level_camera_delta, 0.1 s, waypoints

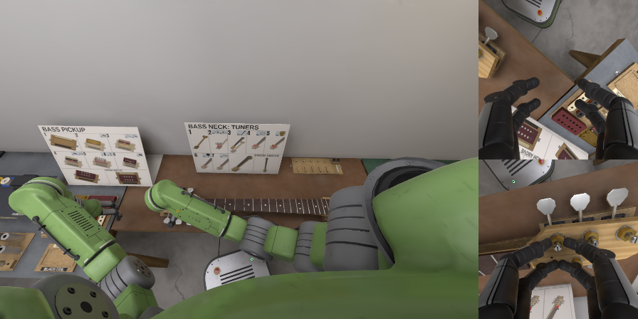R -215 731 240, 3 98 21, -98 0 18, 14, tips 18 -15 146, 18 15 146, -18 6 142, -18 -6 143. L -491 660 157, 0 100 0, -78 0 -63, 55, tips 19 36 147, 18 -36 147, -18 -36 147, -18 35 147. Base. Head -16 57. Camera 795, 0 84 54, 100 0 0

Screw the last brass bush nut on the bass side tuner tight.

R505500498500532500487t500510496i500485494m500494497r500505497 L500500501500500500499i500500500m500501499r500500499 B500500500
